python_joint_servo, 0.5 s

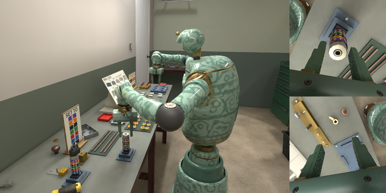R joints 135 82 -114 120 -121 119 -78, 395 -397 200, 0 0 -100, -97 26 0, 50. L joints 74 76 -63 123 124 -115 -167, 406 353 119, 0 0 -100, 94 33 0, 41. Torso joints 264. Base. Camera 134 1109 558, 22 -93 -30, -97 -23 0
right.servo_j([2.363, 1.437, -1.994, 2.095, -2.118, 2.074, -1.360])
right.gripper.move(0.050)
left.servo_j([1.292, 1.325, -1.100, 2.147, 2.162, -2.015, -2.912])
left.gripper.move(0.041)
torso.move(0.264)
base.move(0.000, 0.000, 0.000)

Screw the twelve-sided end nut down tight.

right.servo_j([2.360, 1.437, -1.995, 2.095, -2.118, 2.070, -1.358])
left.servo_j([1.428, 1.340, -1.254, 2.144, 2.154, -1.956, -1.885])
